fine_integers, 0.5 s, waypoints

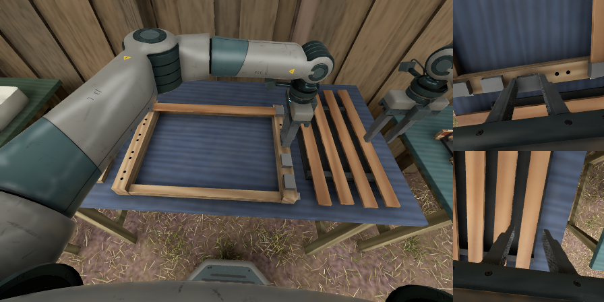R 560 -459 85, 1 0 -100, 0 -100 0, 55. L 559 -169 72, 0 0 -100, 100 -1 0, 44. Base. Head 3 54. Camera 129 1 576, 59 3 -81, 5 -100 0
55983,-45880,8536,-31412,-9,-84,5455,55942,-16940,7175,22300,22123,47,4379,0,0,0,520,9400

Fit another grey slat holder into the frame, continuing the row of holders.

55972,-45900,8527,-31410,-3,-82,5455,56031,-16751,7143,22276,22144,43,3388,-3,-13,-5,515,9401
